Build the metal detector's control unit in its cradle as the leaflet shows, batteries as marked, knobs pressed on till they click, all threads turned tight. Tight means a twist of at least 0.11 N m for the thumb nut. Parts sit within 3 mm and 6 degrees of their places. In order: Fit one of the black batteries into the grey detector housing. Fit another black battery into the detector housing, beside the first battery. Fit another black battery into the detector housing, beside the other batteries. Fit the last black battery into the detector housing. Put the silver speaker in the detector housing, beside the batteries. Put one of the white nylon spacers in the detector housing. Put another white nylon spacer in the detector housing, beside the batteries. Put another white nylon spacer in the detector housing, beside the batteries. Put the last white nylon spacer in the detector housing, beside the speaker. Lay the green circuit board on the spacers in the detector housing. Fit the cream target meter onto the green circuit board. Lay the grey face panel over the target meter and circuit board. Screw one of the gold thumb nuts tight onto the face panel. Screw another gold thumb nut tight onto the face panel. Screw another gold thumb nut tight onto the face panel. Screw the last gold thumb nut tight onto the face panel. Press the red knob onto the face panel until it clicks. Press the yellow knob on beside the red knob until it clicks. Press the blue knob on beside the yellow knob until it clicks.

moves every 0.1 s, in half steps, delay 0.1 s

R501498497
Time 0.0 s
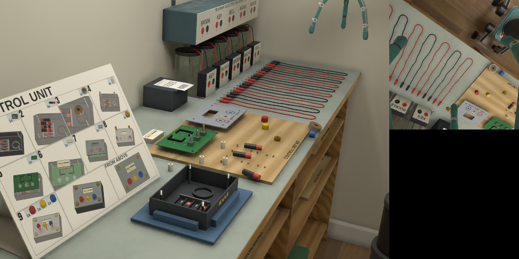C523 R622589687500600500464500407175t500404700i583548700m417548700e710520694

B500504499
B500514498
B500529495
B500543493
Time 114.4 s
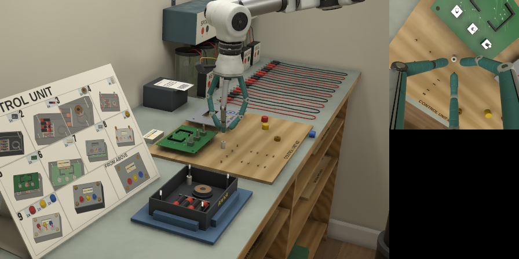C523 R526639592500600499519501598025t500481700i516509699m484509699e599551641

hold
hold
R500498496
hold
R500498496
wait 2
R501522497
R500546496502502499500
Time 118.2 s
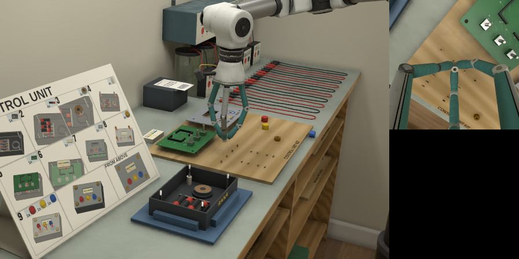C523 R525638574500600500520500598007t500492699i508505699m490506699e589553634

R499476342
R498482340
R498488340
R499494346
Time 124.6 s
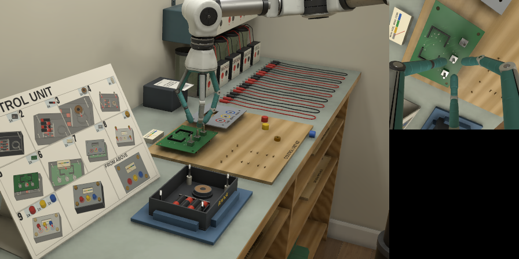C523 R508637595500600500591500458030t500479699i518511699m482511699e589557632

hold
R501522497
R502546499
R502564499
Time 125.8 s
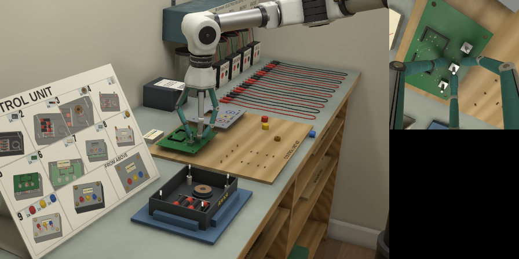C523 R508648595500600500591500458026t500480699i517510699m483510699e589562630

Rt500504500i497498500m504498500
Ri497498500m504498500
Rt500504500i496498500m504498500
Rt500503499i495497498m505497498
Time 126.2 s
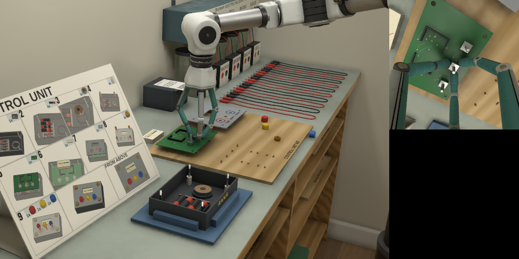C523 R508648595500600500591500458017t500486699i514508700m488507700e589562630

Rt500513495i482490492m518490492
Rt500523490i470483485m529483485
Rt500525489i467482483m532482483
Rt500521491i467484484m532484483
Ri467485484m533484484
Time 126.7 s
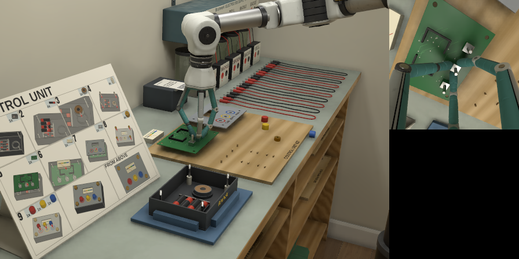C523 R508648595500600500591500458009t500491697i512505698m490505698e589562630

Rt500519492
Rm533485484
hold
Ri466486484
R502484495
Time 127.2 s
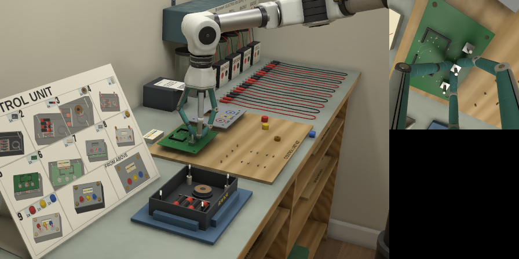C523 R508648595500600500591500458009t500491697i512505698m490505698e589562630

R502462490
R502442463i466487484m534486484
R504436420
R505440377
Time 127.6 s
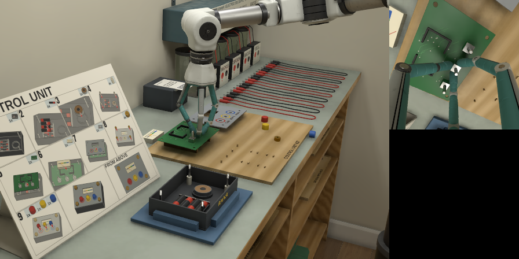C523 R508644593500600500591500458009t500491696i512505698m490505698e588560631

R505452350
R507462340t500518493i465487483m535487483
R508470337
R507476335
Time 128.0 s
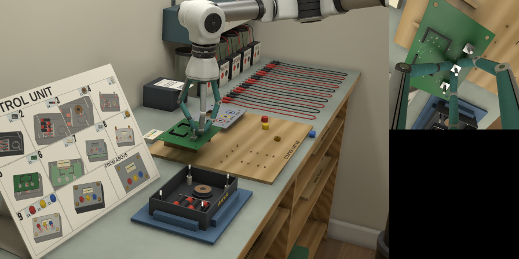C523 R509636572500600501591500458009t500492696i512506698m490505698e581559624

R509482335
R508488333
R508494333t500516494i464487483m535487483
R509500335
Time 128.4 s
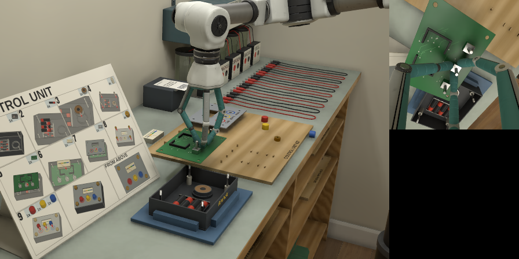C523 R510633546500600501591500458009t500492696i512506698m490505698e570559611

R508504337
R507506353
R507504380498500501500
R506502419i463488483
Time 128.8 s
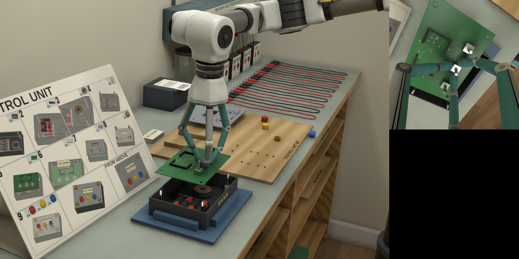C523 R511634520500600501591500458009t500492697i512506698m490505698e561561593

R504500455
hold
Rt500515494i464489483m535488483
hold
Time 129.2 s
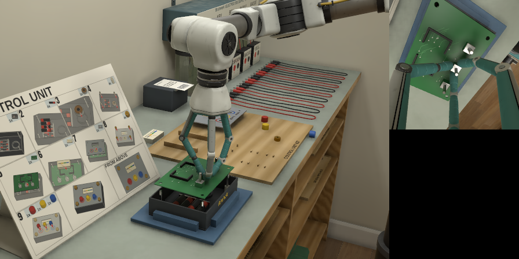C523 R511634510500600500591500458009t500492697i512506698m490505698e559561585

R501498497
hold
R501502497500498500500t500514495m536489483
R501508497499498498500
R501512497
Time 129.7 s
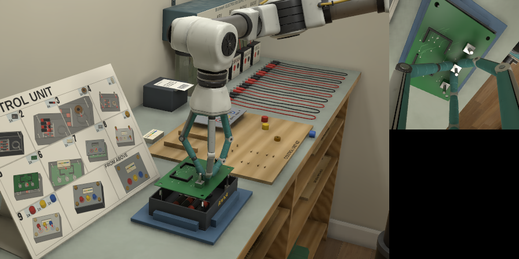C523 R511635510500600500591500458009t500492697i512506698m490506698e559562585

R501514497499498498500
R503514496
R503512496
R501512497t500513495m537490482
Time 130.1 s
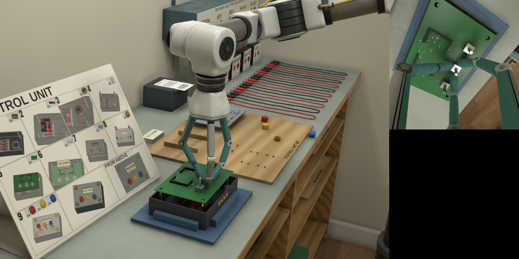C523 R511638510501600499591498459009t500492697i512506698m490506698e559563585

R501512497
R501514497
R501514497
R501514497t500512496i463489483
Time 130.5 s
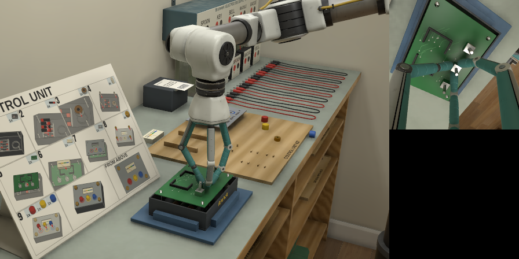C523 R511640510501600499591499459009t500492697i512506698m490506698e560564585

R501514497
R501514497
R501514497
R501514497
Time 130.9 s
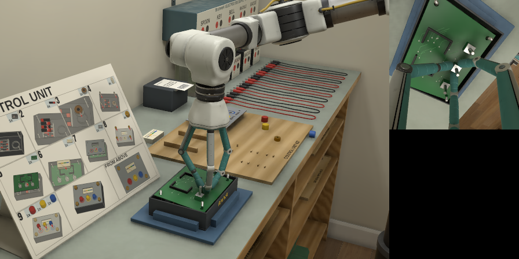C523 R511642510501600499591499459010t500492697i512507698m490506698e560565584

R501512497t500511496i463490483
R501512497m537491482
R501510497
R501508497m538491482
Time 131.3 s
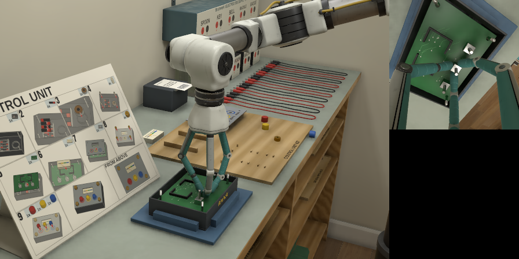C523 R511645510501600499591498459010t500492697i512507698m490506698e560566584

Rt500510496
Ri462490482
hold
hold
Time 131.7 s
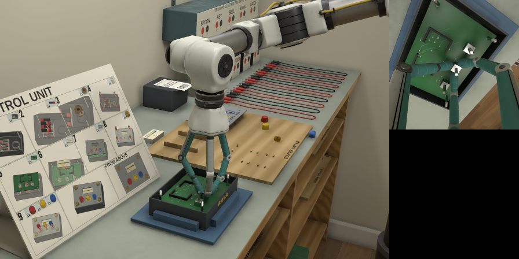C523 R511646510501600499591499459011t500491697i513507698m489506698e560567584

Rt500507498i473490488m529493488
Rt500502499i490497497m510498497
Rt500499500i500501500m499500500
Rt500499500i501501500m499501500
Rt500499500i501501500m499501500
Rt500498500i501501500m499501500
Rt500497500i502502500m498502500
Ri502502500m498502500
Ri502502500m498502500
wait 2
Rm498501501
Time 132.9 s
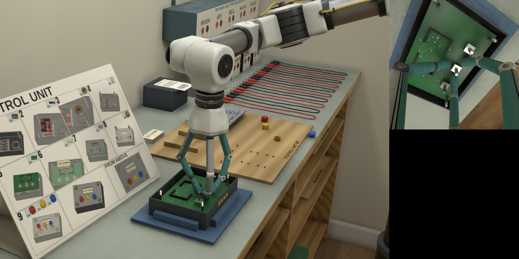C523 R511646510501600499591499459019t500487698i516509698m486508698e560567584

R501494497
R501474497i501501501
R501450502i500500501
R492428529t500497501
R481420561t500493501i502501500m497502500
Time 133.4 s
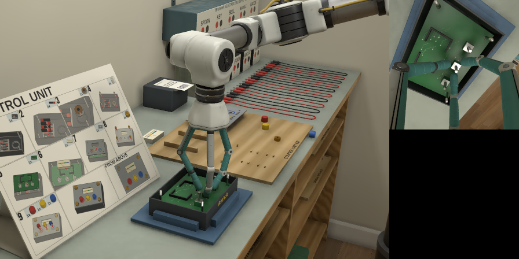C523 R511641510501600499591499459021t500487698i517510699m484509699e560565584

R467436599t500487501i507504500m492505500
R456460627t500484501i512507501m488507501
R453480642t500485501i512507501m487507501
R450492650i508505500
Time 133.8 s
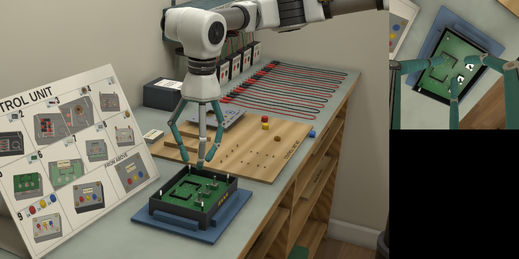C523 R506632526501600499591499459047t500470699i526515699m474515700e561559594

R452498649
R449502648
R449506648t500499500
R449510648
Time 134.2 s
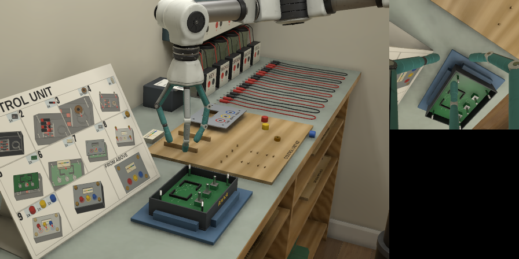C523 R498632550501600499591498459060t500464700i532519699m468518700e566557606

R451514648503502501500
R451518648
R451522648
R451524648502500504500
